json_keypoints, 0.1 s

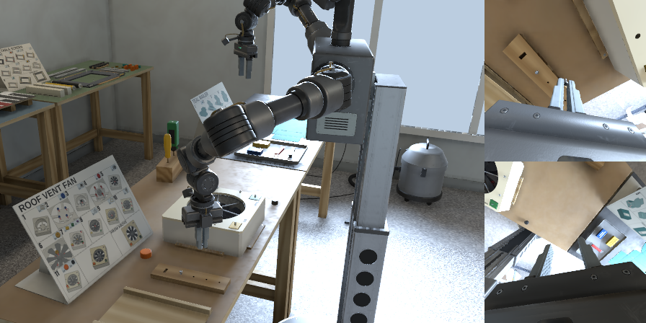R 400 -323 457, 0 0 -100, 61 -79 0, 48. L 409 390 96, 1 0 -100, -86 -52 -1, 8. Base. Camera 120 1633 878, 13 -92 -38, -99 -15 3
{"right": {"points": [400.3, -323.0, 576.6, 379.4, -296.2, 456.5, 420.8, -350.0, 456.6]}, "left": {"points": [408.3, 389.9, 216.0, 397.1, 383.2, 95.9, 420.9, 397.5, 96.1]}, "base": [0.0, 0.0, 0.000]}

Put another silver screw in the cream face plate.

{"right": {"points": [401.2, -323.8, 576.2, 380.3, -296.9, 456.2, 421.6, -350.8, 456.1]}, "left": {"points": [402.2, 335.1, 242.9, 393.6, 330.5, 122.9, 410.7, 340.9, 122.9]}}
